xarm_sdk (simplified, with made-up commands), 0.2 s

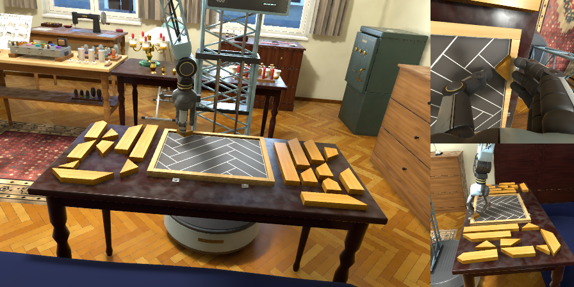R 370 -165 67, -20 0 -98, -98 -3 20, 41, tips 0 -34 175, 30 32 179, 0 31 178, -30 31 178. Camera 1653 -26 612, -90 0 -43, -4 100 8
arm.set_servo_cartesian([369.8, -165.0, 67.5, 168.4, 0.1, -88.5])
arm.set_gripper_position(232)
arm.move_thumb(0.0, -33.5, 175.5)
arm.move_index(30.3, 31.9, 178.6)
arm.move_middle(0.0, 31.3, 178.5)
arm.move_ring(-30.3, 30.8, 178.2)

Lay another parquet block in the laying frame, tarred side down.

arm.set_servo_cartesian([401.6, -179.9, 83.0, 169.2, 0.2, -79.9])
arm.set_gripper_position(283)
arm.move_thumb(0.0, -39.0, 176.0)
arm.move_index(30.3, 37.4, 178.6)
arm.move_middle(0.0, 37.3, 178.5)
arm.move_ring(-30.3, 37.4, 178.2)
